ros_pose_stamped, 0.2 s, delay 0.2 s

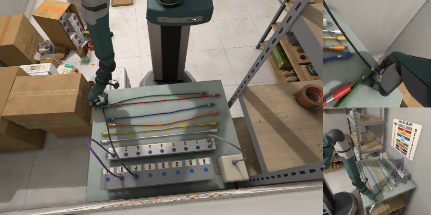R 467 -360 -5, 19 7 -98, 53 -85 4, 1, tips 18 35 105, 18 57 108, 6 44 68. Base. Camera 884 -10 827, -44 -3 -90, -1 100 -3
pose: {position: {x: 0.4671, y: -0.3596, z: -0.0048}, orientation: {x: -0.956, y: -0.276, z: -0.102, w: 0.006}}
gripper: {position: 0.0007}
thumb: {thumb_x: 0.0182, thumb_y: 0.0345, thumb_z: 0.1053}
index: {index_x: 0.0184, index_y: 0.0567, index_z: 0.1078}
middle: {middle_x: 0.0064, middle_y: 0.0438, middle_z: 0.0677}
base: {forward: 0.0000, left: 0.0000, turn_left: 0.000}

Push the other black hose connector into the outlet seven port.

pose: {position: {x: 0.4572, y: -0.3648, z: 0.0134}, orientation: {x: -0.956, y: -0.276, z: -0.095, w: 0.005}}
gripper: {position: 0.0000}
thumb: {thumb_x: 0.0179, thumb_y: 0.0384, thumb_z: 0.1036}
index: {index_x: 0.0194, index_y: 0.0507, index_z: 0.1049}
middle: {middle_x: 0.0064, middle_y: 0.0438, middle_z: 0.0632}
